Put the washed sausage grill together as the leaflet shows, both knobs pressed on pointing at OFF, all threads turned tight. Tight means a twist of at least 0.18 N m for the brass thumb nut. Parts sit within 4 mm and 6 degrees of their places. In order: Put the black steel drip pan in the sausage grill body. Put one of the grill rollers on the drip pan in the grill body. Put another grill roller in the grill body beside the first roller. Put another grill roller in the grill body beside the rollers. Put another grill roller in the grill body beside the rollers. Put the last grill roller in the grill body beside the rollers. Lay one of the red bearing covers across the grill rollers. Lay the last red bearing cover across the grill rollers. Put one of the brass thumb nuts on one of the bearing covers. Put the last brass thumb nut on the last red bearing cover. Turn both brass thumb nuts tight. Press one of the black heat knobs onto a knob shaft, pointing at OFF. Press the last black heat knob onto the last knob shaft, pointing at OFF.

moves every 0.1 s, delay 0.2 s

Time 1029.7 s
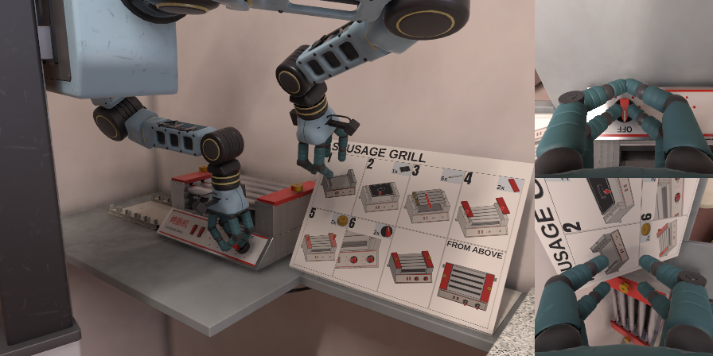C514 R530550485527583549444555437033t519476631i519525631m481525631r481475631e546480393 L480596490506600508423499564000t519506627i519497625m481491630r481511630e413530526

L497497498t500499500i500501499m500514494r500486494
Lt500506503i500491504m500504499r500495499
Lr500496499
Lt500503501i500495502m500507497r500493497
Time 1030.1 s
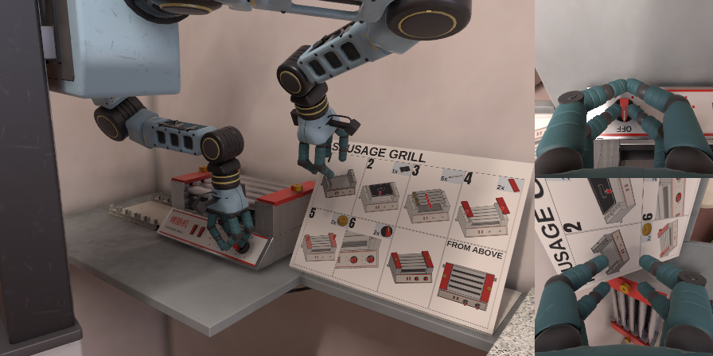C514 R530550485527583549444555437033t519476631i519525631m481525631r481475631e546480393 L480595490506600508423499564000t519508627i519497625m481490631r481511630e412530526

Lt500485492i500519488m500528484r500472484
Lt500472481i500537470m500542465r500458466
Lt500470478i500539464m500546456r500454457
Lt500476483i500532472m500543461r500457463
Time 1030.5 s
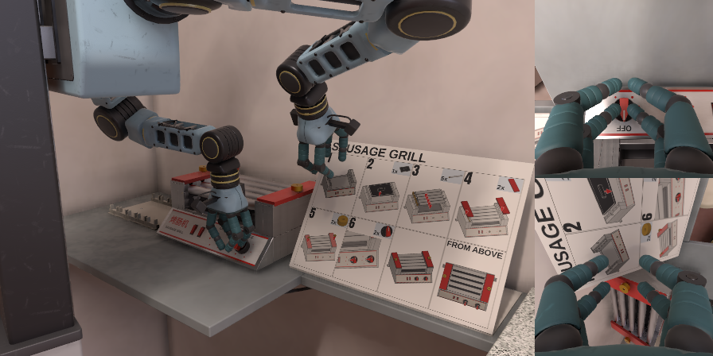C514 R530550485527583549444555437033t519476631i519525631m481525631r481475631e546480393 L479595490506600508423499564000t519509628i519493626m481490631r481511631e412530526

Lt500482489i500525481m500538471r500463472
Lt500487493i500518488m500531479r500469480
L499499499t500493497i500510494m500524486r500477487
Lt500499500i500502499m500515492r500485493
Lt500506503i500492504m500506498r500495498
Lt500506503i500491504m500504498r500496499
Li500493503m500505498
L499500500t500501501i500498502
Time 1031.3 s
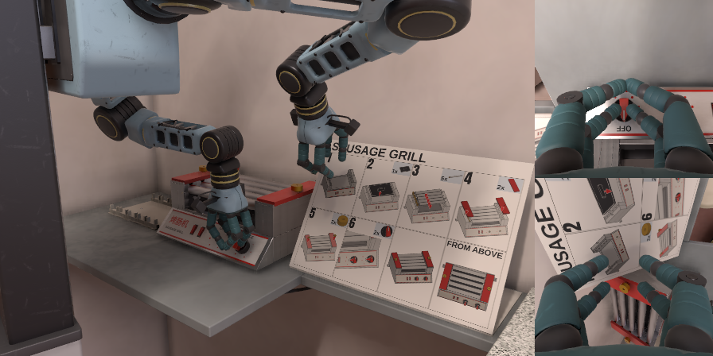C514 R530550485527583549444555437033t519476631i519525631m481525631r481475631e546480393 L479595490506600508423499564000t519509628i519495625m481489631r481511631e412530526

Lt500498500i500502501r500495498
Lt500496500
Li500503500
Lt500501500i500499501m500501499r500499499
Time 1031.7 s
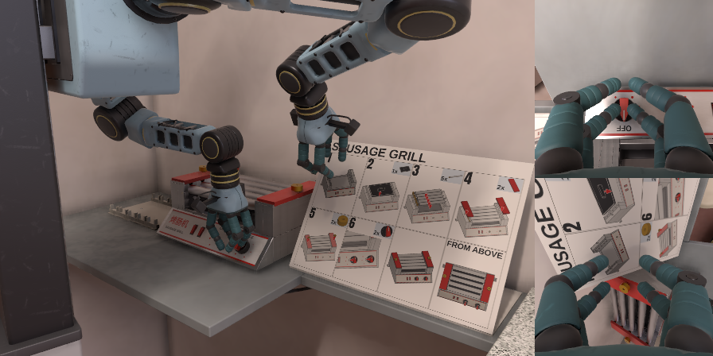C514 R530550485527583549444555437033t519476631i519525631m481525631r481475631e546480393 L480595490506600508423499564006t519512630i519490629m481489631r481512631e412530526

Lt500510501i500489502m500493500r500507500
Lt500516501i500483502m500487500r500512500
Lt500514500i500484501m500487500r500512500
Lt500508500
